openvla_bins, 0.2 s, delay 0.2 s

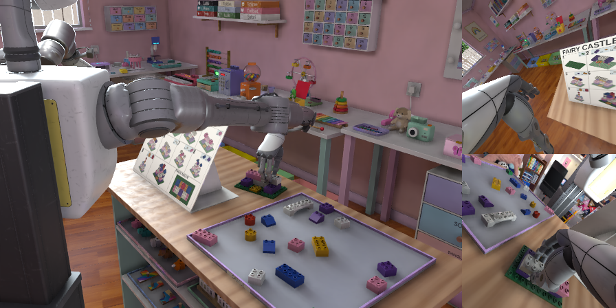R 138 76 1436, 0 93 36, -60 29 -74, 25, tips 15 30 134, 26 71 135, 7 71 135, -11 47 60. L -464 -179 1358, 0 93 36, -10 35 -93, 104, tips 9 10 133, 25 -112 135, 6 -113 135, -11 -113 131. Base. Camera 634, 0 -93 -36

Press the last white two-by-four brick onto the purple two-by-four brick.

128 133 129 128 128 128 24 129 129 128 128 128 128 128 128 128 128 128 128 128 128 128 128 128 128 255 128 128 128 128 128 128 128 128 128 128 128 128 128 128 128
